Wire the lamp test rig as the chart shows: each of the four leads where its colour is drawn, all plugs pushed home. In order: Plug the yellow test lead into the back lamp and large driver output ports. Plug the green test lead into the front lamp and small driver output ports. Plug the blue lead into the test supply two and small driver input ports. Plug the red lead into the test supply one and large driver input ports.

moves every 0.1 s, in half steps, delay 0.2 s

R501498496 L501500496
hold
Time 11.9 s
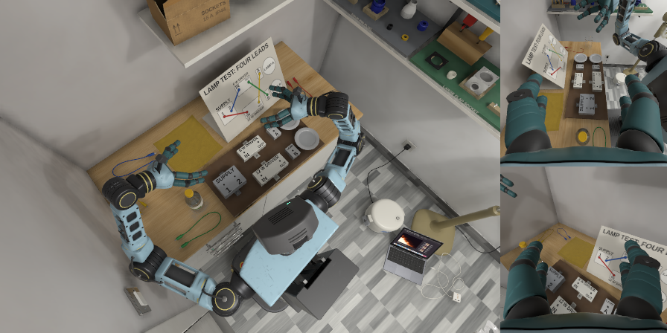C569 R521710384410537522524500597112t519434631i519566631m481566631r481434631e605757374 L457703331564549559567501426112t519566631i519434631m481434631r481566631e424741258

hold
L500498497
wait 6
B499498495
B496493483
B492487466
B488481451
R513500503 B485477441
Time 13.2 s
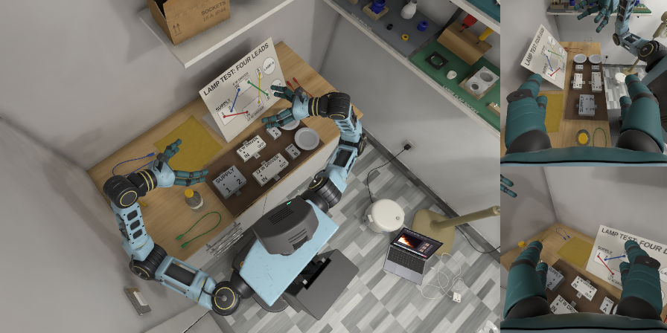C569 R524710384410537524526500597112t519434631i519566631m481566631r481434631e609757373 L459703332565549558566501425112t519566631i519434631m481434631r481566631e425741261

B484474434
B483474432
B484475436
B486478444
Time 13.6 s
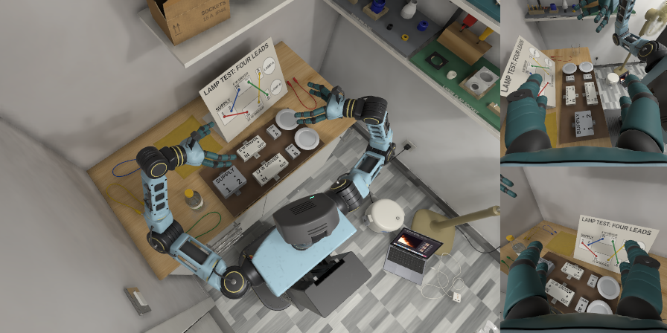C569 R557710388416537539542500591112t519434631i519566631m481566631r481434631e637758362 L484703348574549546552501415112t519566631i519434631m481434631r481566631e437741283

B489483456
B493489471
B497495488
hold
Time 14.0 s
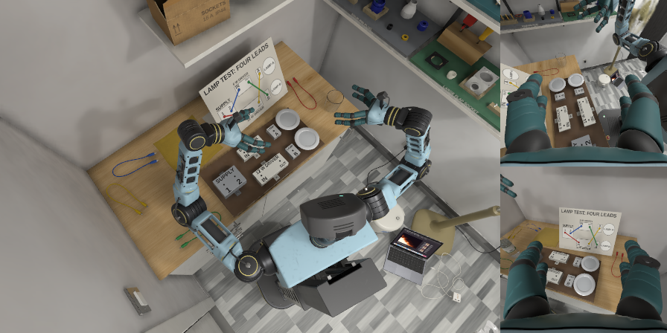C569 R590710386423537553557500583112t519434631i519566631m481566631r481434631e664757347 L511703358581550532537501407112t519566631i519434631m481434631r481566631e453741303

hold
hold
hold
hold
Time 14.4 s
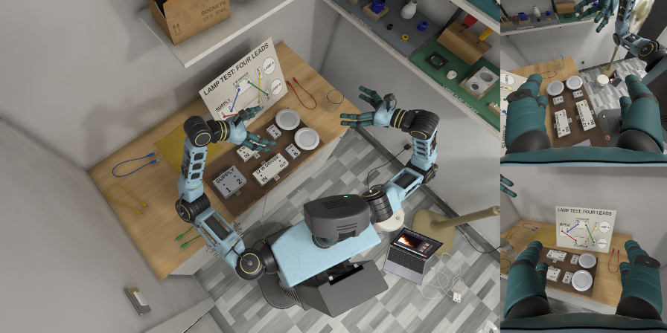C569 R592710385425537554558500581112t519434631i519566631m481566631r481434631e667757344 L513703359581549531535501406112t519566631i519434631m481434631r481566631e456741305

hold
hold
hold
Rt500512500i500488500m500488500r500512500 L496500505496492502500t500488500i500512500m500512500r500488500
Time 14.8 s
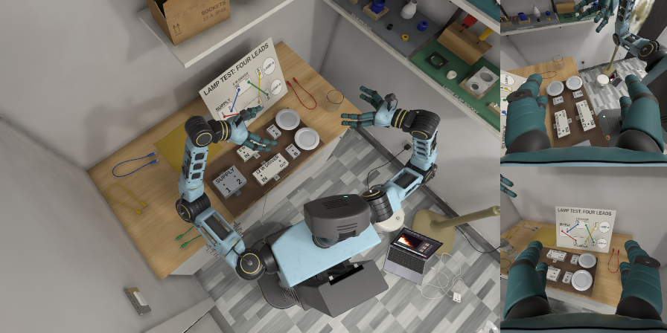C569 R593710385424537554558500581112t519434631i519566631m481566631r481434631e667758344 L514703359581549531535501406112t519566631i519434631m481434631r481566631e456741305

L498500516492482504500
Rt500511500i500489500m500489500r500511500 L500494533488460508500t500489500i500511500m500511500r500489500
Rt500510499i500490499m500490499r500510499 L506486548484442513500t500489499i500510499m500511499r500489499
Rt500511500i500490500m500490500r500510500 L513472554484426518500t500489498i500511500m500511500r500489500
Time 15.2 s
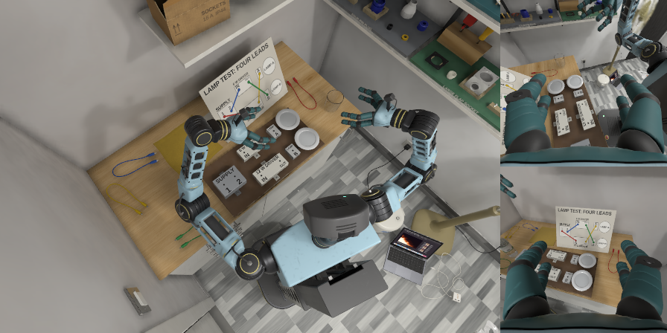C569 R593710385424537554558500581098t519443632i519558632m481558632r481442632e667758344 L513703361579551533539499408099t519557632i519442632m481442632r481558632e456740305

Rt500511500i500489500m500489500r500511500 L522460556486416517500t500489493i500511495m500511495r500489495
Rt500505500i500489500m500489500r500511500 L528452555491410518500t500485485i500512489m500512488r500488488
Rt500504500i500496500m500496500r500504500 L525452558494408518500t500484483i500517482m500517482r500483482
Rt500504500i500496500m500496500r500504500 L515460565495408522500t500487486i500515484m500514484r500486484
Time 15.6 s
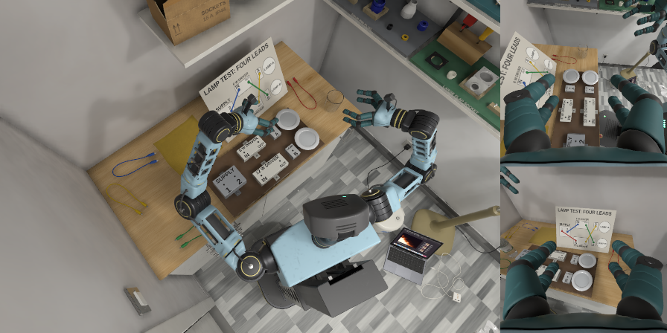C569 R593710385425537554558500581075t519456631i519546631m481546631r481454631e667758344 L515700371556562555572495431073t519544629i519454631m481454631r481546631e458728306

Ri500495500m500495500r500505500 L496476573497410526500t500491491i500511488m500511488r500489488
Rt500513498i500479497m500479497r500521497 L466502578499424530500t500492496i500509493m500509493r500491493
Rt500506499i500492499m500492499r500508499 L438530578501440534500t500497498i500508496m500508496r500492496
Rt500499500i500503500m500503500r500497500 L413554571500462536500t500495499i500502498m500503498r500497498
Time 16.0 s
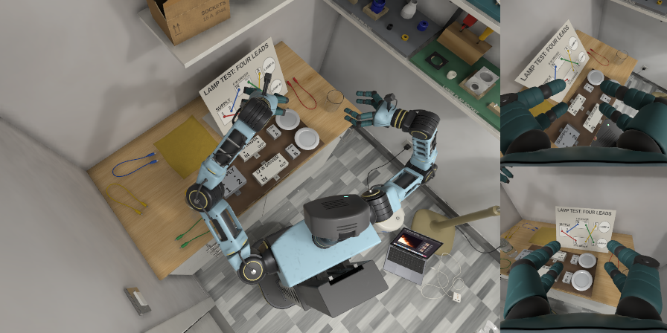C569 R593710385425537554558500581063t519461631i519540631m481540631r481460631e667757344 L517693384512570570598504479039t519526611i519472613m481471613r481529613e473710308

Rt500494501 L396570560498480534500i500502499m500503499r500497499e485522506
L389578547498496534500t500498499i500503498m500503498r500497498
L387582536498504532500t500496497i500510495m500509495r500491495
L386586525498508529500t500498500i500503499m500503499r500497499
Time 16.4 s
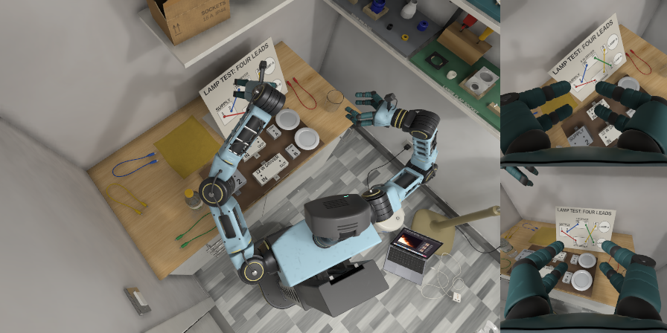C569 R593710385425537554558500581052t519465631i519533631m481533631r481467631e667757344 L506699396480570568597522505028t519521609i519477610m481477609r481523609e479709311

L385586516497508526500t500495498i500506497m500506497r500494497
L384586505497506520500t500502502i500497503m500497503r500503503
L383584494498504516500i500498502e429554461
L382582481e429548451
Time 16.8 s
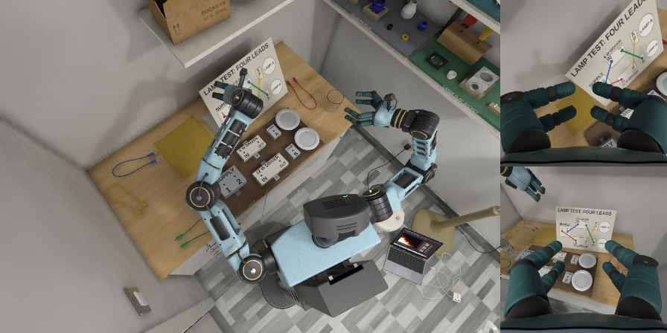C569 R593710385424537554558500581059t519462631i519538631m481538631r481462631e667757344 L483716404468566568591542502018t519517608i519483607m481483607r481517607e467718308

L384582469498498503500
L386578458497492495500
L387576449496486489500
L390572439494482482500
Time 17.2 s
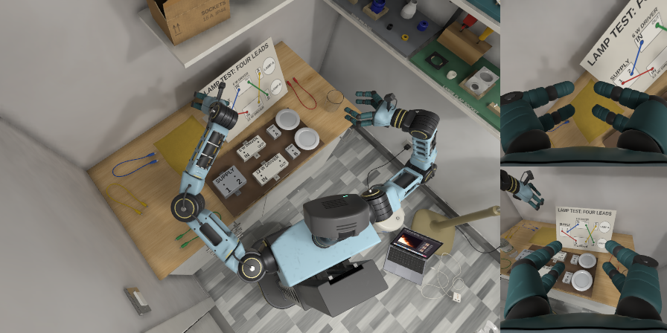C569 R593710385424537554558500581060t519462631i519538631m481538631r481462631e667758344 L462731402464564568588548501022t519519609i519481609m481480609r481520609e454727300

L395570430490476477500e460530438
L400566420490472471500e466522440
L403564416486468469500e472518442
L406562410485464465500
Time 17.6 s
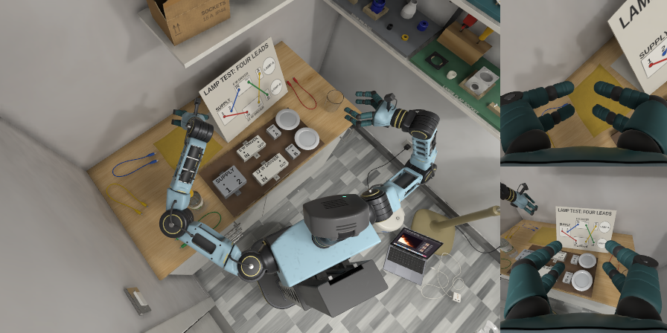C569 R593710385424537554558500581060t519462631i519538631m481538631r481462631e667758344 L442745392464570562591540508022t519520609i519481609m481480609r481520609e444735289

L408560407483462464500
L412560405481460462500
L415558402480458461500
L417556399477456461500
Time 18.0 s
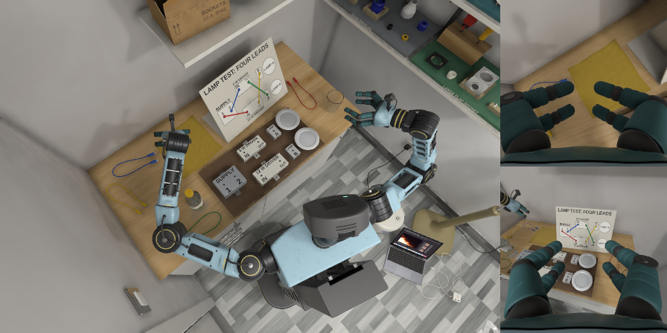C569 R593710385424537554558500581060t519462631i519538631m481538631r481462631e667758344 L427755378467580550594524523022t519520609i519481609m481480609r481520609e439738278

L418556397475454460500
L420556395473454460500
L422560395471454462500
Re500498500 L425560395472454465500e500500503
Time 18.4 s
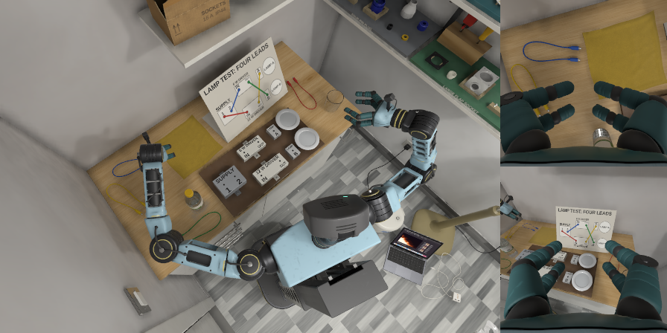C569 R593710385424537554558500581060t519462631i519538631m481538631r481462631e667758344 L410768358479593530588504548022t519520609i519481609m481480609r481520609e437741271

L428562394472454468500
L433562398474458474500
L442560408475464483500
L458548431480474489500
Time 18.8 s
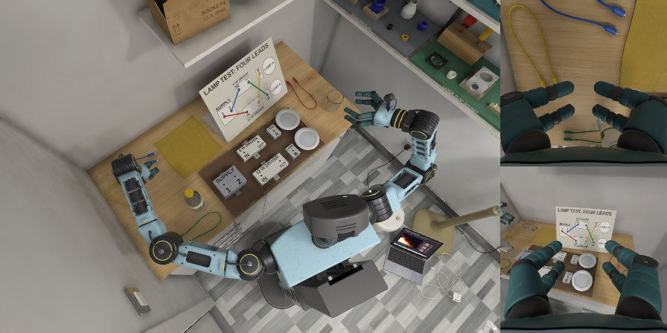C569 R593710385424537554558500581060t519462631i519538631m481538631r481462631e667758344 L396779339497599510570495571022t519520609i519481609m481480609r481520609e437741271

L472532452487482494500
L487516474
hold
hold
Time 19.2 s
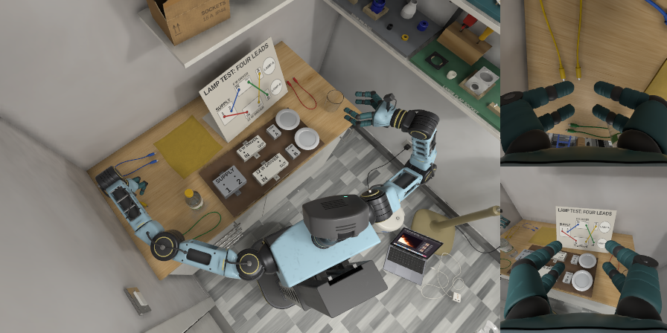C569 R593710385425537554558500581060t519462631i519538631m481538631r481462631e667758344 L387788325506600498555498583022t519520609i519481609m481480609r481520609e438743273

L501498498499500502500
hold
hold
hold
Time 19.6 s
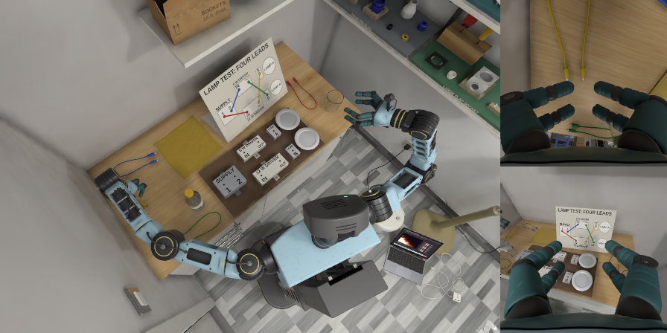C569 R593710385425537554558500581060t519462631i519538631m481538631r481462631e667758344 L386789324506600497554500584022t519520609i519481609m481480609r481520609e438743273

hold
R504498495
L504498498
hold
hold
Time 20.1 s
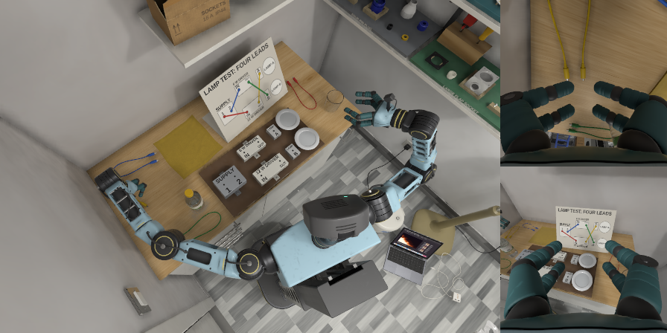C569 R593709385425537554558500581060t519462631i519538631m481538631r481462631e667758344 L386789324506600496554500584022t519520609i519481609m481480609r481520609e438743273

hold
L507508495
L510520490
L520542485500498500500
L525562479
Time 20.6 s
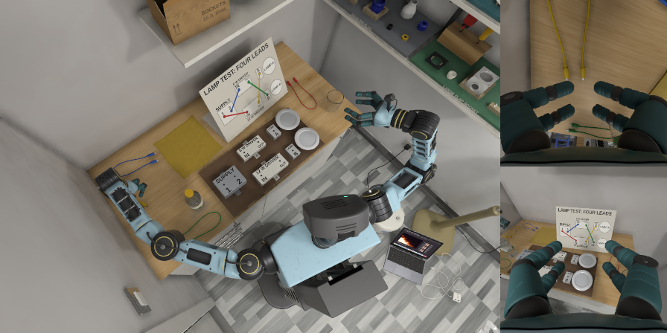C569 R593709385424537554558500581060t519462631i519538631m481538631r481462631e667758344 L387789324506600496554500584022t519520609i519481609m481480609r481520609e438743273

L526578480501496498500
L521582483
L513566490
L509546495
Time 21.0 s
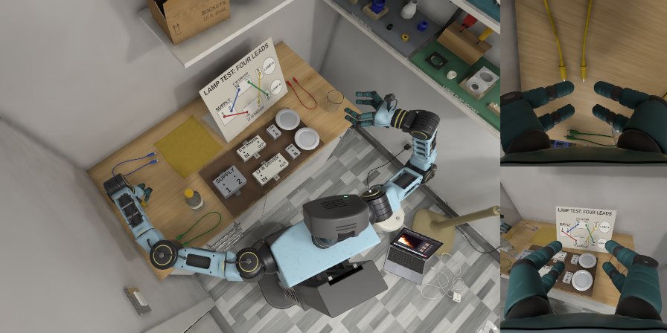C569 R593709385424537554558500581060t519462631i519538631m481538631r481462631e667758344 L390799321505600496553501585022t519520609i519481609m481480609r481520609e437748265

hold
L502508497
hold
hold
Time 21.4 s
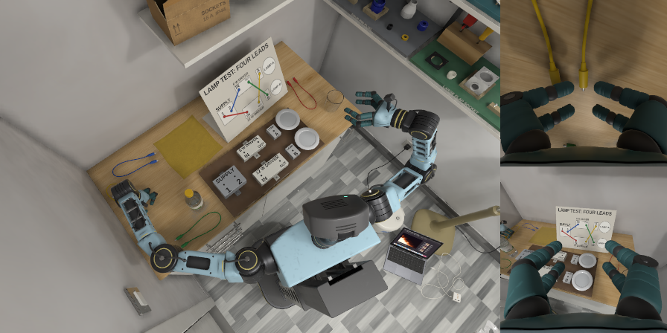C569 R593709385425537554558500581060t519462631i519538631m481538631r481462631e667758344 L392809320506600496552500585022t519520609i519481609m481480609r481520609e437751262

hold
L501500498
L498504499
L498510499
L498512499
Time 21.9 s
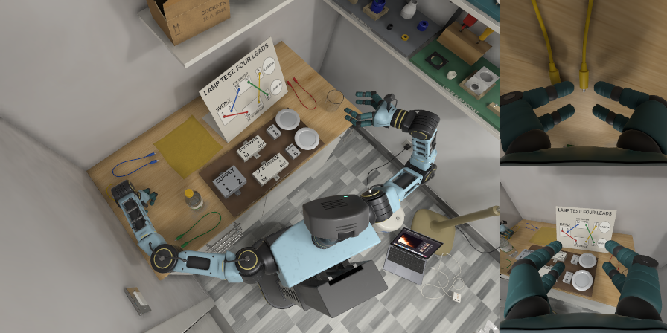C569 R593709385425537554558500581060t519462631i519538631m481538631r481462631e667758344 L392810320506600497552500585022t519520609i519481609m481480609r481520609e437751262

L501512498
L501512498
L503512500
L501512498500498500500
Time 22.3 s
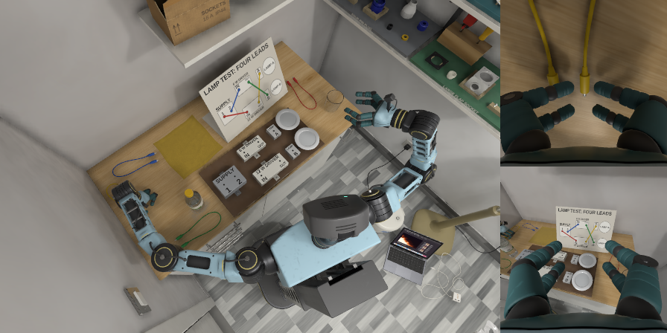C569 R593709385425537554558500581060t519462631i519538631m481538631r481462631e667758344 L391812320506600497552500585022t519520609i519481609m481480609r481520609e437752263

L501512498
L501512498
L501512498
L501498498i500499501
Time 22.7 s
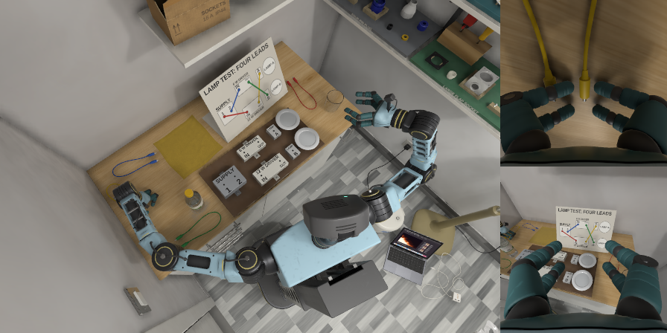C569 R593709385425537554558500581060t519462631i519538631m481538631r481462631e667758344 L391814320506600497552500586022t519520609i519481609m481480609r481520609e437752264

hold
Li500498502
Li500499501
hold
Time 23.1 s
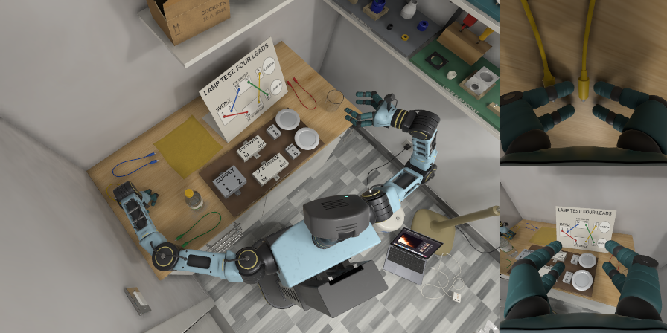C569 R593710385424537554558500581060t519462631i519538631m481538631r481462631e667758344 L392814321506600497552500586022t519519609i519481609m481480609r481520609e437753264

Li500499501
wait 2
L501502498
L501504498
hold
Li500498501
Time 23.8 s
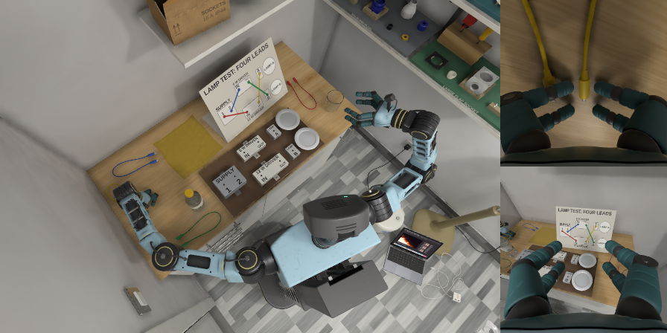C569 R593709385425537554558500581060t519462631i519538631m481538631r481462631e667758344 L391814320506600497552500586023t519520609i519481609m481480609r481520609e437752264

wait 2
Lt500495501i500504501m500505500r500495500
hold
Lt500495500i500505500m500505500r500495500
Lt500495500i500505500m500505500r500495500
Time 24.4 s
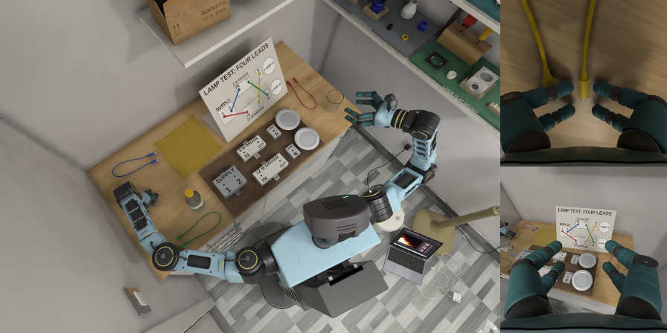C569 R593709385424537554558500581060t519462631i519538631m481538631r481462631e667758344 L392814321506600497552500586019t519517609i519482609m481482609r481518609e437753264

Lt500495500i500505500m500505500r500495500
Lm500505500r500495500
Lt500501501i500499501m500505500r500495500
Lt500501500i500499500m500505500r500495500
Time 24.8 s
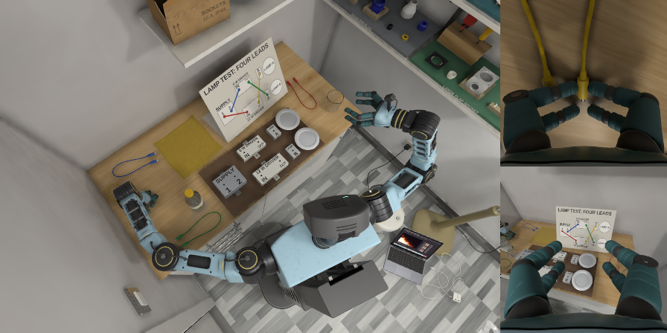C569 R593709385424537554558500581060t519462631i519538631m481538631r481462631e667758344 L392814321506600497552500586009t519511609i519486609m481488609r481512609e437753264

Lm500505500r500495500
Lt500499499i500501499m500501499r500499499
Lt500497499i500504499m500502498r500498498
Li500505498m500502497r500498497
Lt500497499
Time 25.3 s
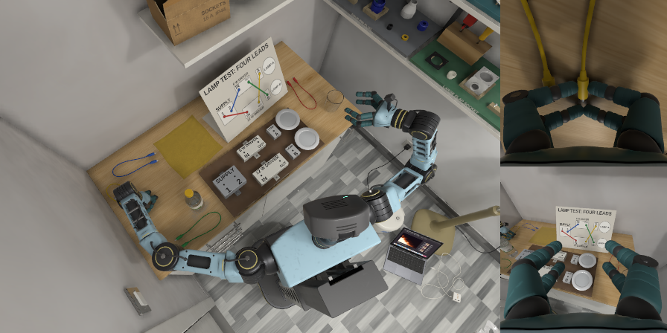C569 R593709385424537554558500581060t519462631i519538631m481538631r481462631e667758344 L392814321506600497552500586009t519511608i519487608m481493609r481507609e437753264

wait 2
L503492500i500505498m500503498r500497498
L506482505497502500500t500495497i500507496m500505496r500495496
L514462518497504500500i500508495m500506496r500494496
L524444534499510502500
L541430558502524504500t500495497i500508495
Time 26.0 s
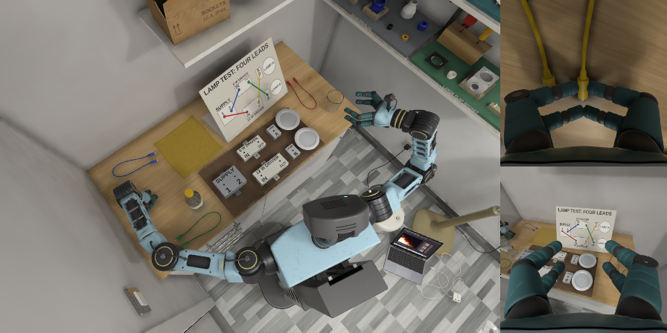C569 R593709385425537554558500581060t519462631i519538631m481538631r481462631e667758344 L392813321506600496552500585007t519511609i519487609m481494607r481506607e437752264

L555422579508540506500
L565422592513558510500
L571424594516570512500
L570428592519578515500
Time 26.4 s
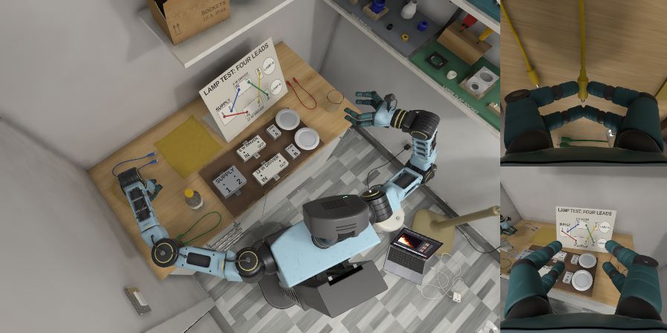C569 R593709385425537554558500581060t519462631i519538631m481538631r481462631e667757344 L399800332502600498566500575007t519510609i519487609m481494607r481506607e437750267

L570430589522582517500
L566434581522582520500e502480514
L563438575521582525500
L558440569522582527500
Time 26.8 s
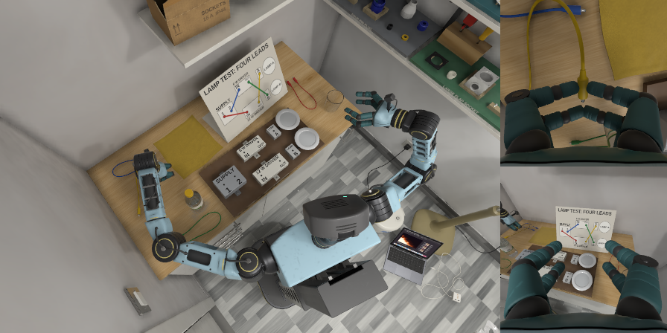C569 R593709385425537554558500581060t519462631i519538631m481538631r481462631e667758344 L411788350494599510593502536007t519510609i519487609m481494607r481506607e438747272

L554442564522582530500
L551440561524580531500
L549440557522580533500
L551438555520578536500
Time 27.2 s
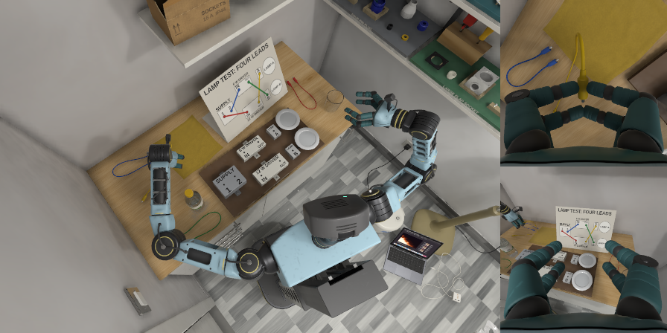C569 R593709385424537554558500581060t519462631i519538631m481538631r481462631e667758344 L422777363486595528597518486007t519510609i519487609m481494607r481506607e438744273

L550438553520578539500
L550436553522578540500
L553434552522578540500
L557430550520576542500e504486514
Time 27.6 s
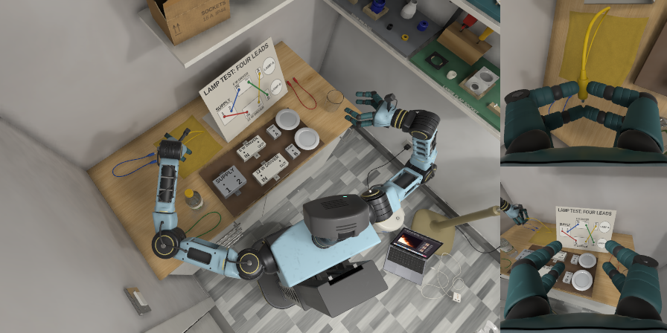C569 R593709385425537554558500581060t519462631i519538631m481538631r481462631e667758344 L431766373484587547573543447007t519510608i519487609m481494607r481506607e438743275

L561426548520576542500e506482518
L568418546523576541500e507482521
L573412543526576538500e506486518
L580406538528572535500
